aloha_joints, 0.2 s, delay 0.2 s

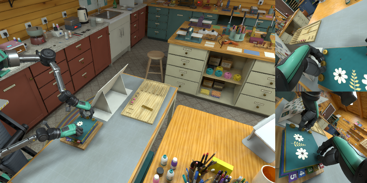R joints 28 14 -49 85 23 -31 5, 517 75 81, 32 28 -91, 66 62 42, 3, tips 15 38 124, 23 56 126, 6 56 126, -10 40 66, -21 39 60. L joints 73 51 -101 99 32 -64 94, 514 228 80, 1 1 -100, -92 -40 -1, 19, tips 14 -28 125, 24 -63 126, 6 -61 125, -10 -40 61, -22 -39 56. Torso joints 351. Base. Camera 988 -568 977, -12 78 -61, 99 17 1
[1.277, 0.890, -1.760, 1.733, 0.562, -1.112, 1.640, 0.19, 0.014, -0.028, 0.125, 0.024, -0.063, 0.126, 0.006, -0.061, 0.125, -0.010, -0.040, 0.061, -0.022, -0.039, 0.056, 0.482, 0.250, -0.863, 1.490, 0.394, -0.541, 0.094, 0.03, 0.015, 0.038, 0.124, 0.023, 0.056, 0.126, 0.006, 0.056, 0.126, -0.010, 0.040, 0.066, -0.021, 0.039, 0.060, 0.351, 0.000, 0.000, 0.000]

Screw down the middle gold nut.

[1.192, 0.583, -1.581, 1.405, 0.754, -1.686, 2.245, 0.00, 0.015, -0.030, 0.125, 0.024, -0.053, 0.125, 0.006, -0.059, 0.125, -0.010, -0.040, 0.066, -0.022, -0.039, 0.060, 0.481, 0.248, -0.869, 1.469, 0.396, -0.531, 0.089, 0.17, 0.014, 0.025, 0.127, 0.023, 0.055, 0.125, 0.006, 0.055, 0.126, -0.010, 0.041, 0.066, -0.021, 0.039, 0.060, 0.352, 0.000, 0.000, 0.000]
